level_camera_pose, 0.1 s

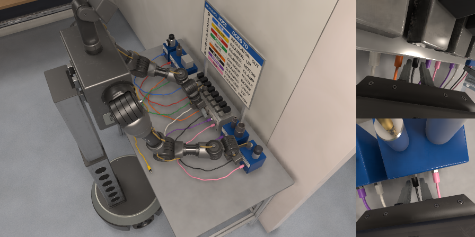R 304 1379 715, 30 94 15, 45 0 -89, 22. L 153 1380 1006, 44 86 -27, 41 -46 -79, 22. Base. Camera 1437, 0 82 58, 100 0 0
R576845429530594515545500411022 L538845501544586473541454421022 B500500500

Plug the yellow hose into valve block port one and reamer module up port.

R576844429529594515545500411023 L538844502544586473541454421023
